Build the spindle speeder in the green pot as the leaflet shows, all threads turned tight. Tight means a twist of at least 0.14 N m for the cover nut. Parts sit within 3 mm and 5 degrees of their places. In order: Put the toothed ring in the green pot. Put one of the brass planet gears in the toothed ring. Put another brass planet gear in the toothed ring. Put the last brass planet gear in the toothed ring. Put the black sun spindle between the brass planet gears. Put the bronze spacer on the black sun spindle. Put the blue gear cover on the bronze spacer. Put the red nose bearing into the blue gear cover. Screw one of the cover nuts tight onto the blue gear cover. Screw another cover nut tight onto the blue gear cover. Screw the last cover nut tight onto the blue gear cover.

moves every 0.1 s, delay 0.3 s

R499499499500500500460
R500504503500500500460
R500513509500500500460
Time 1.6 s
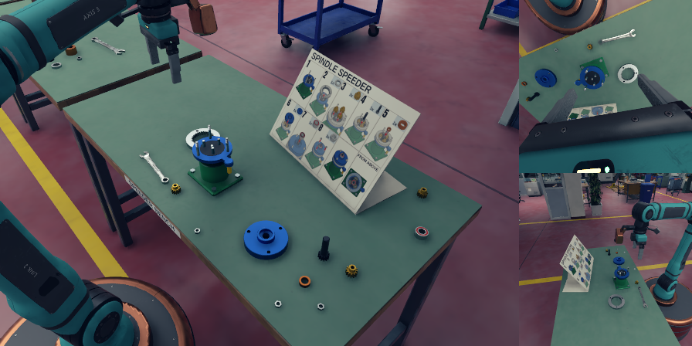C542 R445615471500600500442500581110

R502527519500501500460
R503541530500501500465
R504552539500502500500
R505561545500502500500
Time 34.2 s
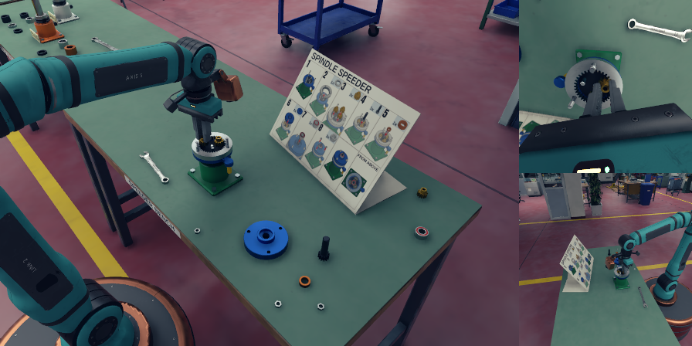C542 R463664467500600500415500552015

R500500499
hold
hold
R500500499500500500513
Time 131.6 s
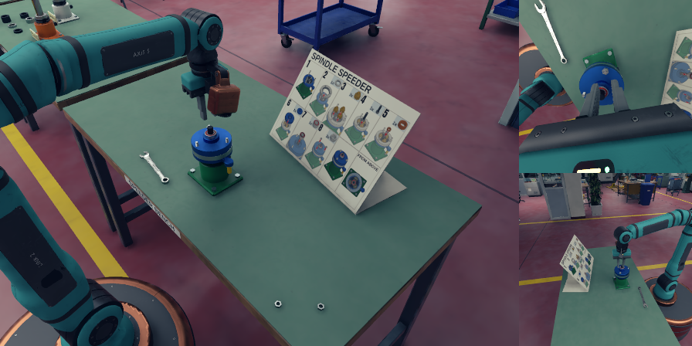C542 R469646470500600500577500564022

R528520426500467500500
R528526426500466499500
R527528427500464499500
R527529427499463499500
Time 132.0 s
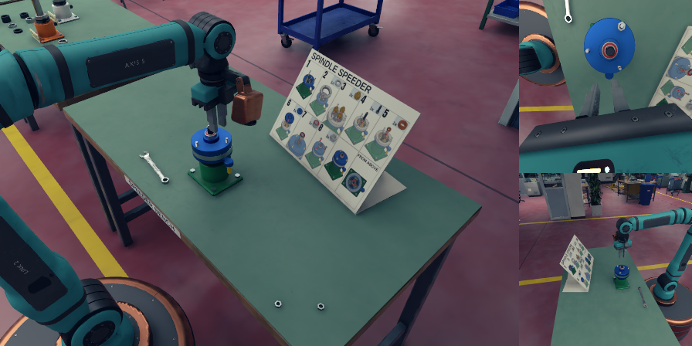C542 R478646448499600501553500585022

R527530427499463499500
R527530427499463499500
R527530427499463499500
R527530427499463499500
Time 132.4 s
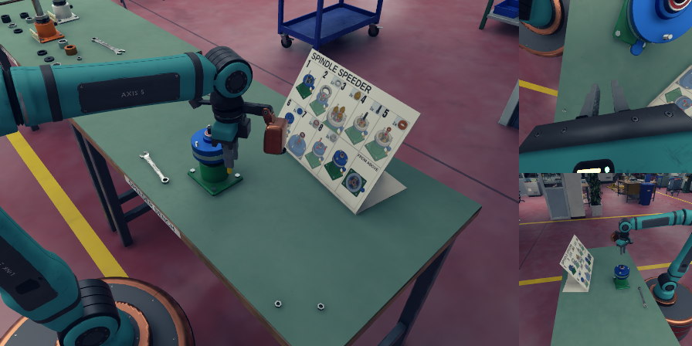C542 R488655424499600501515499599022

R527530427499464499500
R527530427500465499500
R527530427500467499500
R527531427499470500500
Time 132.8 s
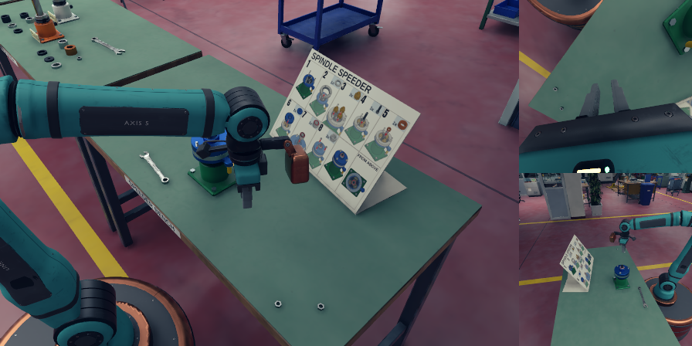C542 R497665401500600501474499596022

R527532429499473499500
R524534435499477500500
R520535445499482499500
R514534459499487500500
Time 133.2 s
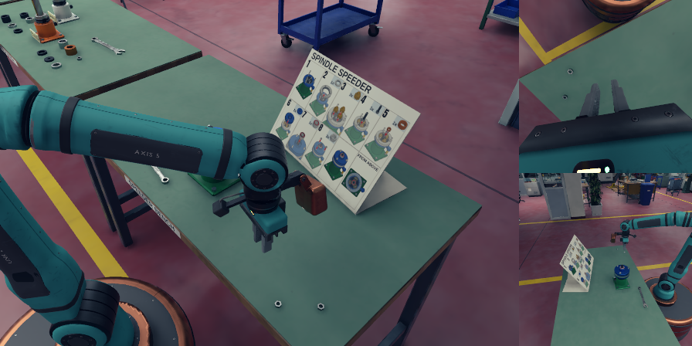C542 R506675378500600501442499581022

R508529474
R504522487
R501512495
hold
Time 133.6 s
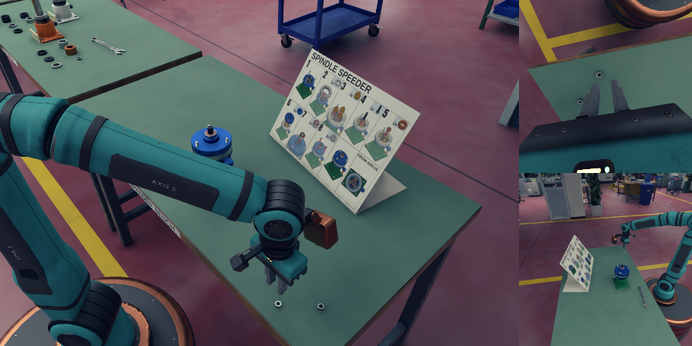C542 R512686363499600501429499570022

hold
R499500500
hold
hold
